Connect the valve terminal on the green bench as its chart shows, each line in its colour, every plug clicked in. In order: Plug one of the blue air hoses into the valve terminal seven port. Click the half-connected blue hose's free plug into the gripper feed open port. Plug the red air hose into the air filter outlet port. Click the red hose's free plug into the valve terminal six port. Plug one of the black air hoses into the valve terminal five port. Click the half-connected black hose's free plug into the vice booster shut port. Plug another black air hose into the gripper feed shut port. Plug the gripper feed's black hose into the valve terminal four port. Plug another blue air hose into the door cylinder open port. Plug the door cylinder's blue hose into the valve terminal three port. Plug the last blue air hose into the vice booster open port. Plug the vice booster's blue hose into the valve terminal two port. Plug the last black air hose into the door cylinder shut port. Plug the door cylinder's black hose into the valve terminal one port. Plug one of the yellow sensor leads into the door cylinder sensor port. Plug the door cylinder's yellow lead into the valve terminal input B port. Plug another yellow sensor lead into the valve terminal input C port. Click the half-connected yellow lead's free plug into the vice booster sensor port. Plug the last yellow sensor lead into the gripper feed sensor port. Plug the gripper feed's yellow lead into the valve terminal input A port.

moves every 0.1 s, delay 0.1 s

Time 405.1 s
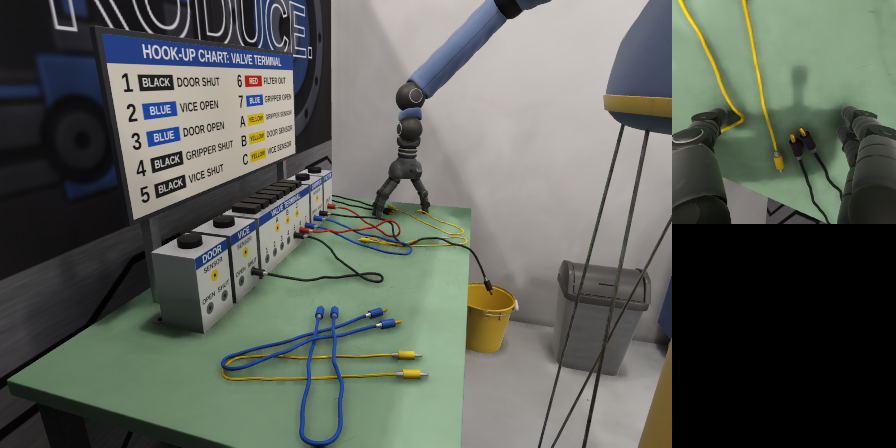C519 R553603574496600499405496470152t500412677i515586678m485587678e631441601

R511499502
hold
hold
hold
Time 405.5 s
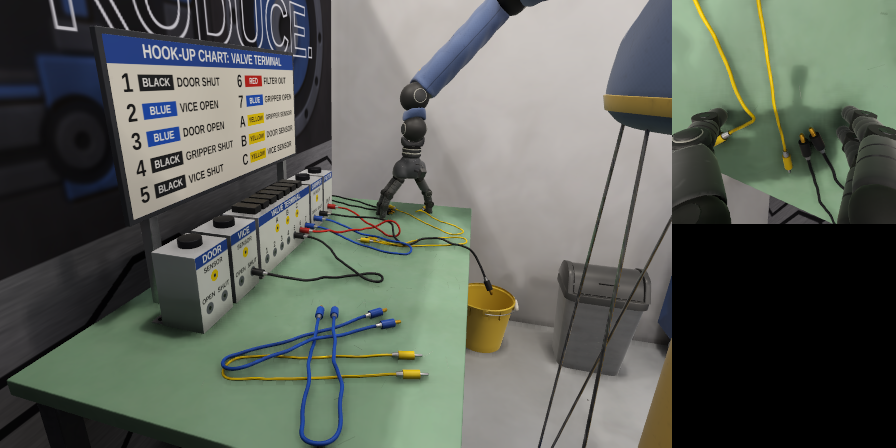C519 R556603575496600499405496470152t500412677i515586678m485587678e633439601

R503492499
R504484500t500499500
R504480500
R504482500
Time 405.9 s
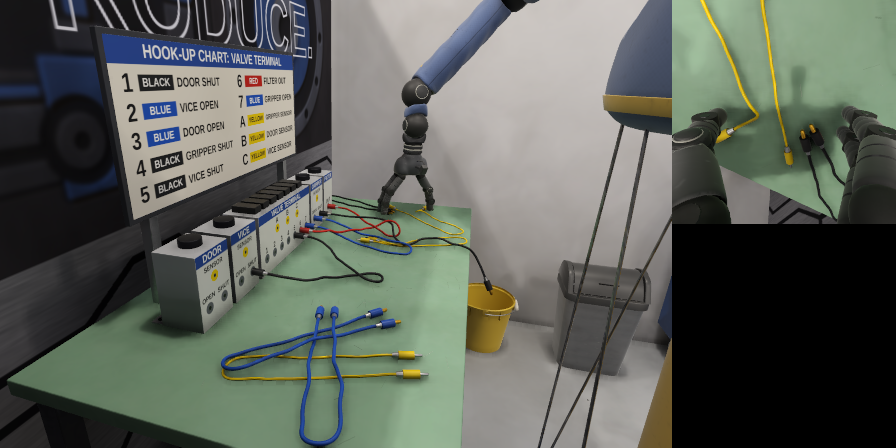C519 R557601575495600499405495470152t500412677i515586678m485587678e634436601

R503489500t500501500
R502495499t500501500
hold
hold
